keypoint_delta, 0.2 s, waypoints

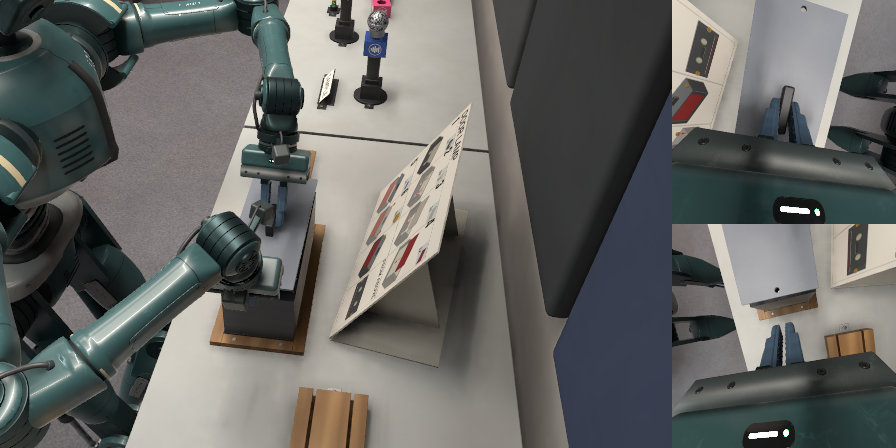R -92 751 653, 4 92 40, 99 0 -11, 6. L -69 767 846, -5 92 -40, -99 0 12, 14. Base. Camera 927, 4 67 74, 100 -5 0

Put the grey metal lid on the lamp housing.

R500500500495500501504500500 L500504501513501497487500500 B500500500
